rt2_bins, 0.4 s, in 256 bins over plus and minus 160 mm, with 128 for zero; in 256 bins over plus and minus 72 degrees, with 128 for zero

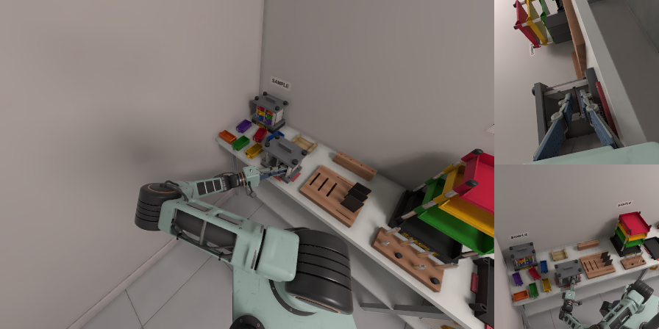R 453 -58 28, 22 -98 1, 1 -1 -100, 18. Base. Camera -4 131 648, 63 -3 -78, -6 -100 0

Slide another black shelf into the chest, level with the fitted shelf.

0 123 133 128 128 128 128 222 128 128 128
